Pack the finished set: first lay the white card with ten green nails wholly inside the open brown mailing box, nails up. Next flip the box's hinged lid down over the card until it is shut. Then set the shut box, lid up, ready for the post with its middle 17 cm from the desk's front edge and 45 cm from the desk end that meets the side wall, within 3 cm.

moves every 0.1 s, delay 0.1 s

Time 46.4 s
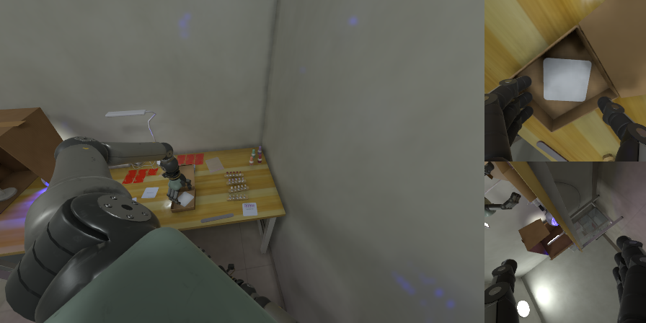C544 R456698298412517545488583446126t500425645i523574647m500574647r477574647e562632228 L416686383501600500549499587088t500553645i523448647m500448647r477448647e398568328

L501518499
L501514499
L500512498
L500511498
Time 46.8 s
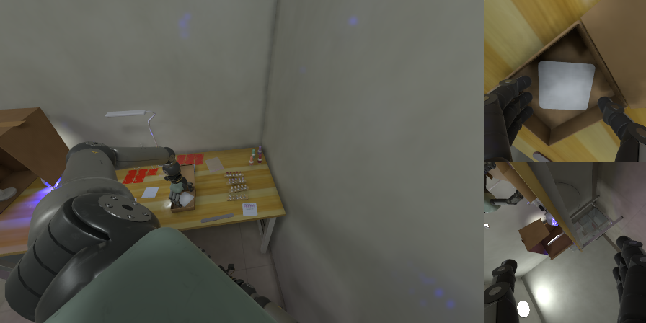C544 R456698298412517545488583446126t500425645i523574647m500574647r477574647e562632227 L416693383501600500549500587088t500553645i523448647m500448647r477448647e400572328

L500506499
hold
L500499499
hold
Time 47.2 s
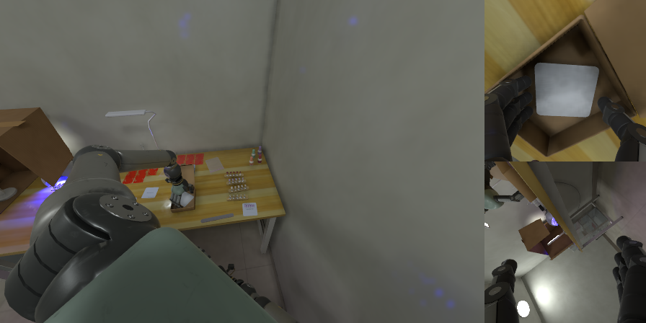C544 R456698298412517545488583446126t500425645i523574647m500574647r477574647e562632228 L416697383501600500550500587088t500553645i523448647m500448647r477448647e401575329

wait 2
L500499498499500501500
hold
L500500499
L500500499
